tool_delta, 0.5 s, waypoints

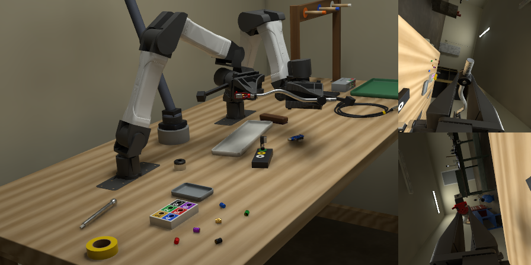R 117 356 1461, 57 11 -82, -8 99 7, 13. L 301 382 1465, -18 -9 -98, 8 -99 8, 23. Camera 544, -2 29 96, 100 7 0

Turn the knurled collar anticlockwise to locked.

R490510501500500500526 L500500501500500499490
